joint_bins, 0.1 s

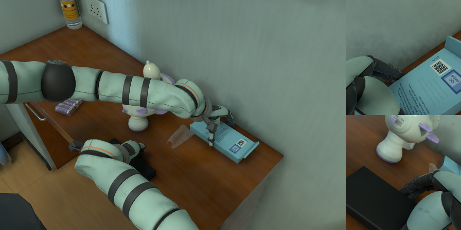R joints 70 19 -82 101 46 -84 124, 424 114 15, -5 26 -96, 98 20 0, 63, tips 13 2 105, 20 78 106, 5 78 105. L joints 70 19 -56 54 49 -61 86, 682 29 17, 4 -26 -97, -99 -16 0, 76, tips 13 7 104, 18 -85 106, 3 -78 105. Torso joints 201. Base. Camera 253 -322 678, 41 55 -73, 80 -60 -1

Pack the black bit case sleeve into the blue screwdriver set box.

128 128 128 128 128 128 128 184 129 133 128 128 125 128 128 126 128 128 128 128 128 128 128 128 178 128 124 128 128 130 129 128 130 128 128 128 128 128
